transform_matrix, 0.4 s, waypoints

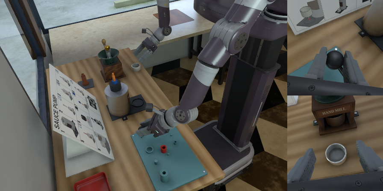R 331 -427 70, 79 -12 -60, -16 -99 0, 83. L 586 86 72, 50 -59 -64, -77 -64 0, 34. Base. Camera 809 615 743, -32 -69 -65, -87 48 -8
right matrix: 0.589 -0.155 0.793 0.331 -0.093 -0.988 -0.124 -0.427 0.803 -0.001 -0.596 0.070; gripper: 0.083
left matrix: 0.408 -0.767 0.495 0.586 -0.488 -0.642 -0.592 0.086 0.772 0.000 -0.636 0.072; gripper: 0.034
base: 0.000 0.000 0.000

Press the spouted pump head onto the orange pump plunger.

right matrix: 0.589 -0.155 0.793 0.331 -0.094 -0.988 -0.124 -0.427 0.803 -0.001 -0.596 0.070
left matrix: 0.414 -0.771 0.484 0.587 -0.492 -0.637 -0.594 0.045 0.766 0.008 -0.643 0.157; gripper: 0.026
